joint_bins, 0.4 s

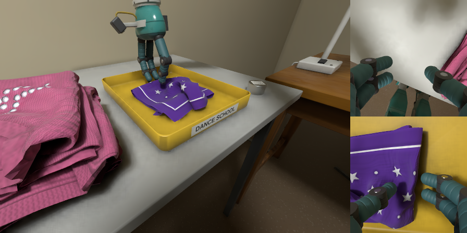R joints 98 67 -81 95 99 -83 48, 500 -242 43, -14 0 -99, 99 1 -14, 31, tips 0 -24 146, 12 23 147, -12 24 147. L joints 99 89 -54 133 -74 94 5, 375 244 206, 9 0 -100, 43 -90 4, 40, tips 0 29 146, 12 -28 147, -12 -28 147. Torso joints 423. Base. Head -37 34. Camera 172 -53 173, 66 -50 -57, -60 -80 0

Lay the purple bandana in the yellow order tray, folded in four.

132 140 132 147 126 128 137 60 128 128 128 128 128 128 128 128 128 128 128 128 128 128 128 128 81 128 128 128 128 128 128 128 128 128 128 128 128 128 128 128
